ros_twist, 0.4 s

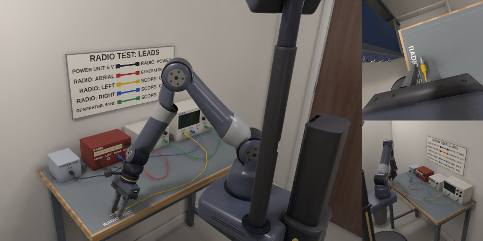R 400 340 18, 6 43 -90, 99 -13 1, 31. Base. Camera -333 875 744, 59 -72 -37, -76 -65 4

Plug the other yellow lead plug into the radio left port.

twist: {linear: {x: -0.001, y: 0.001, z: -0.008}, angular: {x: 0.00, y: 0.00, z: 0.00}}
gripper: {position: 0.031}
cmd_vel: {linear: {x: 0.000, y: 0.000}, angular: {z: 0.000}}
